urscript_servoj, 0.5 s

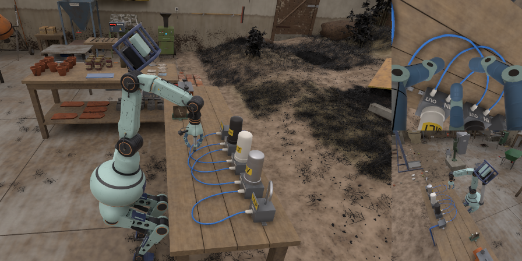R joints 24 -12 109 6 72 -115, 326 -122 225, 0 1 -100, 1 100 1, 37, tips 0 -26 147, 23 13 146, -23 13 147. Torso joints 93. Base. Camera 155 -1310 1015, 13 86 -50, 99 -12 4
servoj([0.4194, -0.2139, 1.9004, 0.1049, 1.2515, -2.0042])
rq_move(189)
set_thumb([0.000, -0.026, 0.147])
set_index([0.023, 0.013, 0.146])
set_middle([-0.023, 0.013, 0.147])
set_torso([0.093])
set_base([0.000, 0.000, 0.0000])

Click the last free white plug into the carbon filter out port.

servoj([0.4572, -0.2210, 1.8950, 0.1039, 1.2709, -2.0397])
set_middle([-0.023, 0.014, 0.147])
